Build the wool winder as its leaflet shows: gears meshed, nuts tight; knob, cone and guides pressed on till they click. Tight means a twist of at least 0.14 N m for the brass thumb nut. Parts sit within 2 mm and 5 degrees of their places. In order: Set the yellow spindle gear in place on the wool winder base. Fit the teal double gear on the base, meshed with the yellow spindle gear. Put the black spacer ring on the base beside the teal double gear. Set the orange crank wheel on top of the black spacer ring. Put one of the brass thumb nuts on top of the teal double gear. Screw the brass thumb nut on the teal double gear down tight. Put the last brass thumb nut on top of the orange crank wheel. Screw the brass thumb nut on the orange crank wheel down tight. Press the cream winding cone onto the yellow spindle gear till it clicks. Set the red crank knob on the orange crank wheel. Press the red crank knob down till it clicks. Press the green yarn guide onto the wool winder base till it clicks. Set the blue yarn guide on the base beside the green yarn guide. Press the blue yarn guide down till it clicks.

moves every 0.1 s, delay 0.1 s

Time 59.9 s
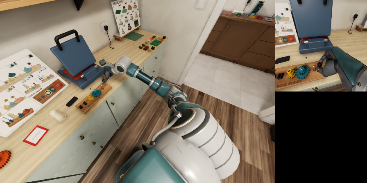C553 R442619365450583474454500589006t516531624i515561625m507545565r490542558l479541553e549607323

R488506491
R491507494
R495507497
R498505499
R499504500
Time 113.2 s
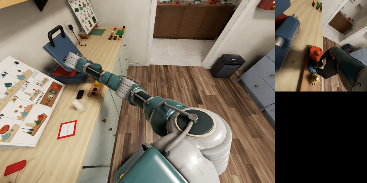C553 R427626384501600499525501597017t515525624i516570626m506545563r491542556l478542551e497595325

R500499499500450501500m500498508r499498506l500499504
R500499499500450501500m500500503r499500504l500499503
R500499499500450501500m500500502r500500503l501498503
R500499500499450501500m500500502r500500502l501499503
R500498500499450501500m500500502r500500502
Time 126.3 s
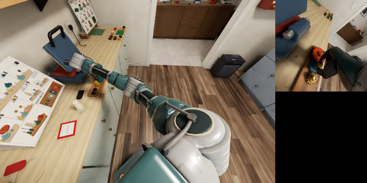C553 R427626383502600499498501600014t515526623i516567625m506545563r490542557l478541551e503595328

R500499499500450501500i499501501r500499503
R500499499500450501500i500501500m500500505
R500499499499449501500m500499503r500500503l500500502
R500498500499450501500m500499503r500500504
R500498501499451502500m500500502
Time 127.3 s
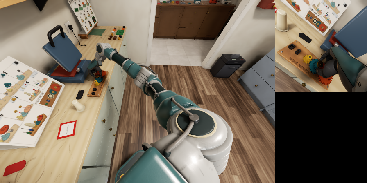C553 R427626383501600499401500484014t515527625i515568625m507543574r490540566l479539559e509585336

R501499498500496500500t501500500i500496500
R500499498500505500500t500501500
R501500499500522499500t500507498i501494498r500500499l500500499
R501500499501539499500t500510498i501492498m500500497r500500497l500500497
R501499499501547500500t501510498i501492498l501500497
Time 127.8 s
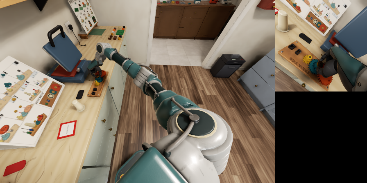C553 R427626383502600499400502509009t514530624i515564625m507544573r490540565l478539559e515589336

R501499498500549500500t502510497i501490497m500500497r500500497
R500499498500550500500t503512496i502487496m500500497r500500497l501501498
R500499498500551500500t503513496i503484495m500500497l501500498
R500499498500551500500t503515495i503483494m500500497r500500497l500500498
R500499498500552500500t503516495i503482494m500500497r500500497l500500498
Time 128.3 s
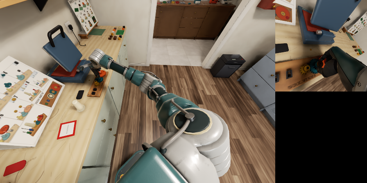C553 R427627383500600499445501584008t515531624i516564625m507544568r490540561l479540555e516595332

R499499498500552499500i502482494m500500497l500500498
R499499498500552499500m500500497r500501497l500501498e455492489
R500499498500552498500m500500497l500501498
R500499498500551498500
R500499498500546499500
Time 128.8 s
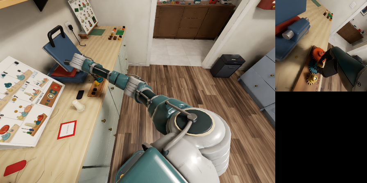C553 R427627384500600499535501594008t515531624i516563625m507544563r490541557l478541552e493591326

R500499498500539499500t503518494m500501499r500502499l500501499
R500499498499535499500
R500499497499525499500
R500499497500512499500
hold
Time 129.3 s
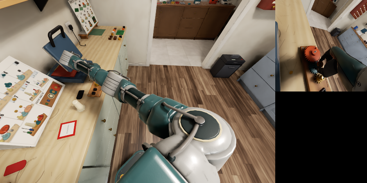C553 R427627384501600499577500564008t515531624i515563625m507545562r490542556l478542551e476578320

hold
hold
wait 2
R500499496
hold
hold
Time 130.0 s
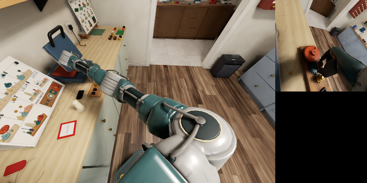C553 R427627384501600499577500564008t515531624i515564625m507545562r490542556l478542551e476578320

Rt503516495i502483494
R500499497t501508498i501492498
Rt499500500i501500500
R500499497500498500500t500499500i500501500
R500499498500493500500t500498500i500501500
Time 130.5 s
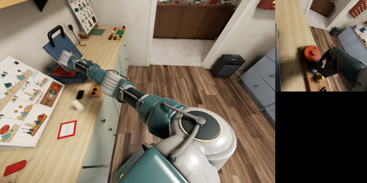C553 R427626383501600499576500565010t515531624i515567625m507545562r490542556l478542551e476579320

R501499499500481501500t500497500i500500499
R502499498500470501500t500497500i500501500
R502499498500462500500e542527516
R500499498500456500500
R500500499500452500500t500498500m500500501r500500501l500500501
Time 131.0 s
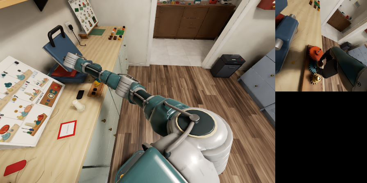C553 R427626383501600499530500595014t515527624i515569625m507545562r490542556l478542551e494592327

R501499499500450501500t500498500m500499505r500500503l500498504
R501499499500449501500m500499506r500499504l500499503
R500499499500449501500t500498501m499500506r500497504l501498505e539500512
R500499499499450501500m499500505r500497504l501499504
R500499500499450501500t500499500m500499504l501499504
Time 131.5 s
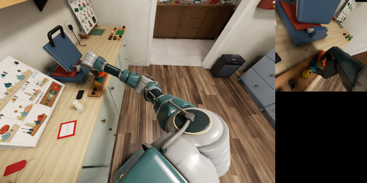C553 R427627383502600499443502582017t515524625i515569625m506544570r490540562l479539557e515595333

R500499500499450501500m500499503r500500502
R500498500500451502500m500500502r500500502
R500498500500452502500m500501502l500500501
R500498501499452501500r500500502
R499499500499456501500t500502500i500496500m500500501r500501502
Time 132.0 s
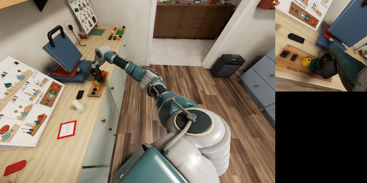C553 R427627383502600499400502507017t515524624i515569625m506544574r491539565l479539559e514588336

R499499498500470501500t500504500i500495500
R500499498500486501500i500495500
R501498499500498500500t500499500
R500499498500508500500t500504499i500495498r499500499
R501500499500526500500t501510498i502489497m500500497r500500497l500500498
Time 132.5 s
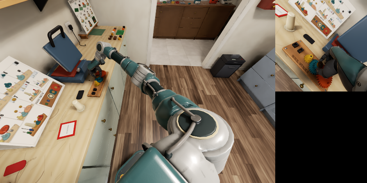C553 R426626383501600499401501484012t515526624i515564625m506543574r490540566l479539559e509585336

R501500499500541499500t501508498i501493497r500500497l501500497e526521496
R501499498501548499500t501508498i501493498m500500497r500500497e520523492
R501499499501549500500t501509498i501489497m500500497r500500497l501501497
R501499499500550500500t502510498i502486496m500500497r500500497
R501499499500551500500t502512497i502484495m500500497r500500497l500500498
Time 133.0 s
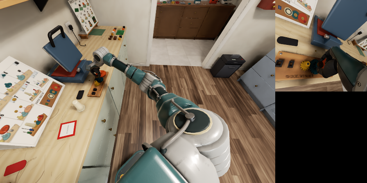C553 R427627383501600498421502561008t515530623i516564625m507544569r490540561l479540555e518595333

R500499499500552499500t503513496i503482494m500500497r500500497l500500498
R501499498500552499500t502515495i503480493m500500497l500500498
R501499498500552499500m500500497r500501498l500501498
R501499498500552499500m500500497
R501499497500552498500m500501498r499501499l500501499e451484488
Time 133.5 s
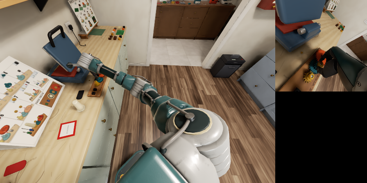C553 R427627384499600499502501600008t515531623i516563625m507544564r491540558l479541552e502596327

R501500497500551498500
R501499496500545498500m500501499r500501499l500501499
R500499496499538498500
R500500496499533499500
R500499495499522499500r499501499
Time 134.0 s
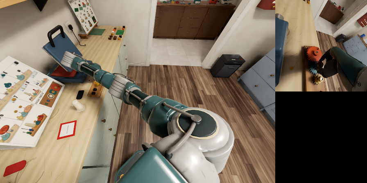C553 R427626384500600500571500570009t515530624i516563625m507545563r490541557l478542551e479582321

R500499495499509499500
hold
hold
R500500495500500500500t502513496i502484494r500501500
Rt501506499i501493498
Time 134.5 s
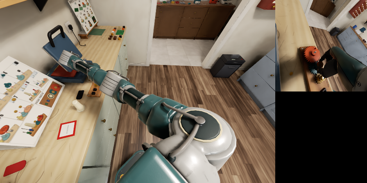C553 R427626384501600500577500564008t515530623i516563625m507545563r490542556l478542551e476579319

R500499495499498500500t500499500i501500500r500499500
R501499495498493500500i501501500r500499500
R501500496499480500500t500498500i500501500
R501500497499469500500t500497500i500500499e534527513
R501500498500462500500i500500499
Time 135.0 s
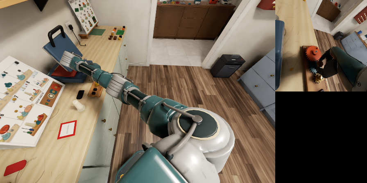C553 R427626384501600499558500581013t515528624i516567625m507545563r490542556l478542551e485588323

R500499498500456500500
R500500498500451500500
R500499499500450501500
R500499499499450501500e544505514
R500498499499449501500i500499500
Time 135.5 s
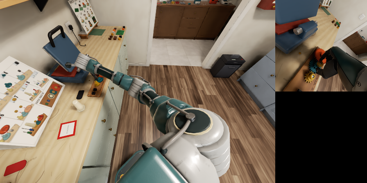C553 R427627383501600499476501597015t515527624i516568625m507545563r490542556l478542551e508596330

R500499499500449501500
R500499499500450501500
R500499499499450501500
R500498500499451501500i500499500
R500498500499452501500
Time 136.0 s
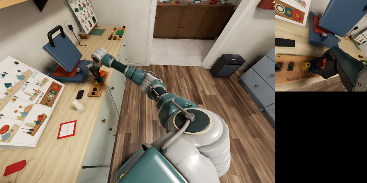C553 R427627383502600499408502540014t515526624i516567625m507545563r490542556l478542551e518592335

R500499500499452501500i500501500m500499502r500500501l500499501
R499499499499456502500t499501501i499499501m499499512r500499510l501497509
R499498498500470502500t499503501i499497501
R500498498500486501500i500496500m500500508
R501499498500498500500t500502499r500500502
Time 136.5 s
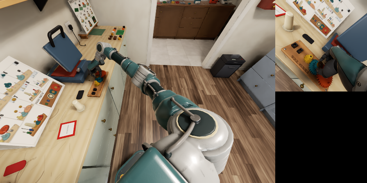C553 R427626383500600499402500479012t515527625i515565626m506543574r490540566l479539560e508584336

R500499499500508500500t500508497i501492497m500500499r500500499l500501499
R500500499501525499500t501514496i502487496m500500497r500500497l501500497
R501499499501541499500t501508498i501493498l501500497
R501498499500548500500m500500497r500500497l501500497
R501499499500549500500t502510498i501491497m500500497r500500497
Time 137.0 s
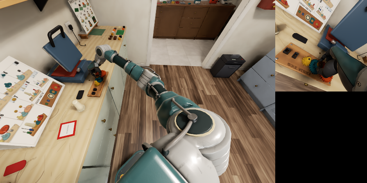C553 R427627383501600499404501529009t515530624i516564625m506544571r490540563l479539557e518591335

R501499499500550500500t502511497i501487496m500500497l500500498
R500499498500551500500t502512496i502485495m500500497r500500497l500500498
R500499498500552500500t502514496i502483494m500500497l500500498
R500499498500552499500t502515495i503481493m500500497r500501497l500501498
R500499498500552499500m500500497l500501498
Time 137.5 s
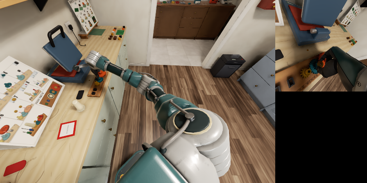C553 R427627383500600498465501594008t515531623i515564625m507544566r490540559l479540553e512596331

R501499498500552499500m500500497r500501498
R501499497500552498500m500501498r500501498l500501499e450485487
R500499497500551498500
R500499497500545498500
R500499496499538499500i502483494m500501499r499501499l500501499
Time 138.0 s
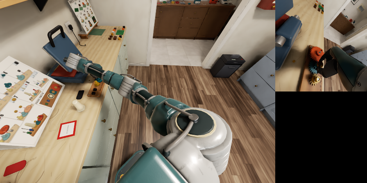C553 R427627384500600500552500585008t515531623i516563625m507545563r490542556l478541552e488589324

R500499497499533499500
R500499496499522499500
Rt503515496i503485495r500501500
R500499496500502500500i503483495
Rt503516495i503482494
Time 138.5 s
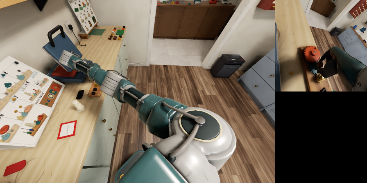C553 R427627384500600499577500564009t515531624i516564625m507545562r490543556l478542551e476579320

hold
Rt502513496i502484495
Rt501505498i501493498
R501499496499500500500t500499500i500501500
R501500496499498500500t500499500i500501500
R501500497499494500500t500498500i500501500
R501500498500483500500t500497500i500501500
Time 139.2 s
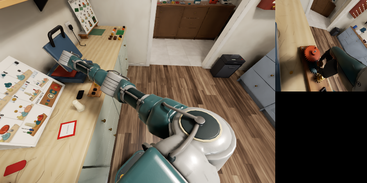C553 R427627384501600499575500566011t515530623i516567625m507545562r490543556l478542551e478580321

R501499498500472500500
R501499498500464500500e540527514
R500499499500457501500
R500500499500452501500i500500499
R501499499500450500500t500499500m500499502r500499501l500499501
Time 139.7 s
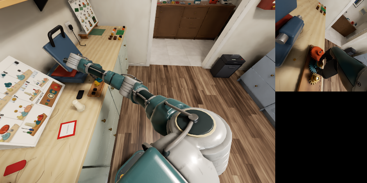C553 R427627383501600499516501599014t515527623i516568625m507545562r490543556l478542551e498594327

R501499499500449500500t500498501i500501500m500498506r500500503e544505514
R500499499500449501500m500499505r500500504l501497503
R500499499499450501500m500500504
R500499499499450501500i499500500m500500504l501499505
R500498500499450502500t500499500m500500505r500498504
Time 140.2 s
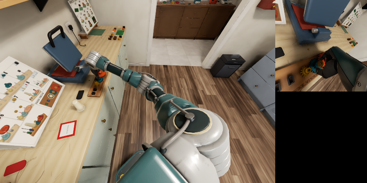C553 R427627383502600499431502572016t515525624i516569625m507544569r490543560l479539555e517594333

R500498500499451502500m500499503
R500498500500452502500m500500502r500498503l500500502
R499498500500452501500r500500502l500500502
R499498500499454501500t500502500i500499500m500500502r500499503l500500502
R499498499499467501500t500505500i500496500
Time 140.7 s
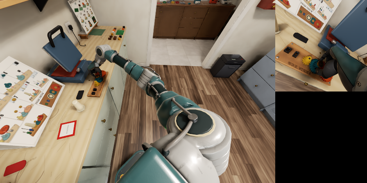C553 R427627383502600499400501494016t515525624i515569625m507543573r490541565l478539559e511586336

R499499498500483501500
R501499498501496500500t500502500i500496500
R501499498500505500500t500499500i500496500
R500500499500522500500t500505499i500497499r500500499
R500500499500538499500t500510497i501492497m500500497r500500497l501500498
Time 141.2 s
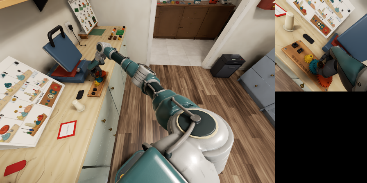C553 R427627383501600499400501492012t515527625i515564625m507543574r490540566l478539559e511586336

R501500498500547500500t501511497e522525493
R501499498501549500500t502511497i502490497m500500497r500500497l501501497
R500498498501550500500t503512497i502487497m500500497r500500497
R500499498500551500500t503513497i502485496m500500497r500500497l501500498
R500499498500552500500t503514496i502483495m500500497r500500497l500500498
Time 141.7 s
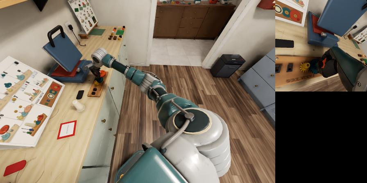C553 R427627383500600499430501572008t514531624i516564625m507543569r490540562l479540556e517596332

R500499498500552499500t503516495i503482493m500500497r500500497l500500498
R500499498500552498500m500500497l500500498
R500499498500552498500m500500497r500501497l500501498
R500499497500552499500m500500497l500501498
R500499497500551499500e450477488
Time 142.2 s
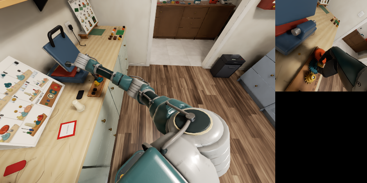C553 R427627384499600499517501599007t515531624i516563625m507543564r490540557l478541552e498595326

R500499497500546498500t503516495i502483494m500501498r500501499l500501499
R500499497500539498500
R500499497499535499500
R500499497499525499500m500501500r499502499
R501499496500512499500
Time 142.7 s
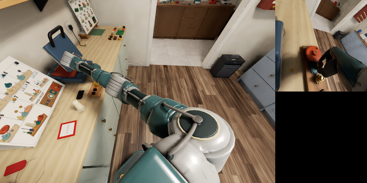C553 R427627384500600499575500566008t514531624i516563624m507545563r490542556l478542551e477580320

R501499496
Rt506516495
Rt505515495
Rt502507498i500492498
Rt499500500i500500501
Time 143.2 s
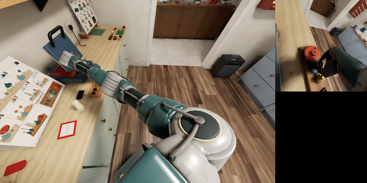C553 R427627384500600500577500564008t514531624i516564625m507545563r490543556l478542551e476580320

R501499496499499500500t499499500i500501500
R501499497499496500500t500498500i501501499
R501500498499494500500t500498500i500501499
R501499498500493500500
R500499498500484500500
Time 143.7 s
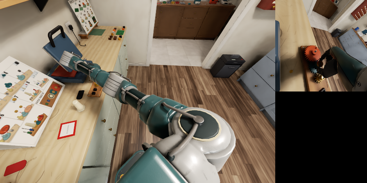C553 R427627384500600499572500569012t513529624i516567625m507545563r490543556l478542551e479582321

R501499498500470500500
R501499499500459500500i500499500e543528515
R501499499500454500500i501498500
R500499499500452501500
R500499498500451501500
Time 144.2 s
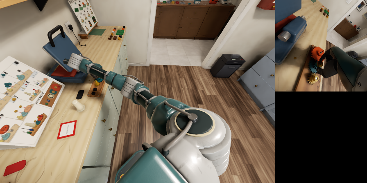C553 R427627383501600499509501600012t513528624i517567625m507545563r490543556l478542551e500595327

R500499499500450501500e543504513
R500499499500450501500
R500499499500451501500
R500499499499451501500i499499500
R500499499499451501500
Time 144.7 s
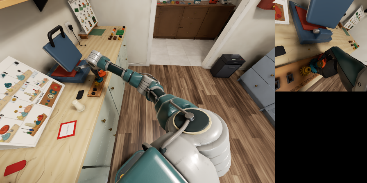C553 R427627383502600499427502568013t513528624i516567625m507545563r490543556l478542551e517595333

R500498500499451501500i500499499
R500498500499451502500i500498499
R499499500499451502500
R499499499499457501500t502503501i499499501m499498512r501497510l501497508
R499498498500472501500i499504501
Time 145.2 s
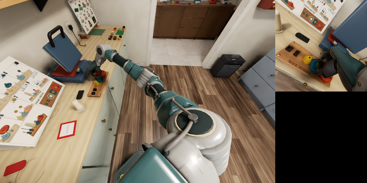C553 R427627383501600499401501489012t514528624i516566625m507544566r490541558l478541553e510586336

R500498498500486501500t501502500i500501501r500499508
R500499498500492500500t501513496i501489497m500501500r500501501l500500501
Rt502523492i503478493m500500497r500500497l501500498
R499499498500501500500t503526489i504476490m500500497r500500497
R499498498501509500500i504478491m500500497r500500497l501501497
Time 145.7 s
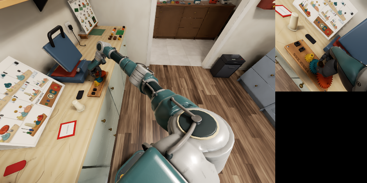C553 R427627383501600498403501475007t516531624i516564624m506543571r490540563l479539557e506583336

R500498499501522500500t502527489i503477491m500500497r500500497
R500498499500532500500m500500497l500500498
R500498500500537500500m500500497r500500497l500500498
R499498501501537500500t507527489m500500497l500500498
R500498500501537500500t509526490i502479492m500500497r500501497l500501498
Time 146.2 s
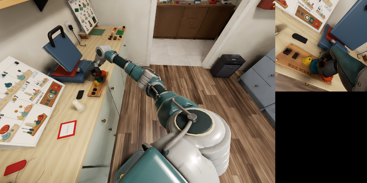C553 R427627383501600499404502527006t511532623i517563624m506543566r491540559l479540554e517591335

R500498499501531501500t509521493i501485495m500500497l500501498
R500498499501518501500t510523492i501482494m500501498
Rt512526490i502479492r499501499l500501499
Rt512527489i503478491m500501499l500501499
Rm500501499r499501499
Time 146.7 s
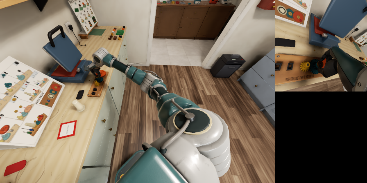C553 R427627383500600499415501553007t511532623i517563624m506545563r490542556l478541551e519593334

Rt513527489r500501499
Rt511523492i502481493
R500498498500501499500t504510498i500492498
Rt499500500i499500500r500499501
R500499498500499500500t499499500i499501500
R500499499500496500500t501499500i500502500
R500499499500494500500t501498500i500502500
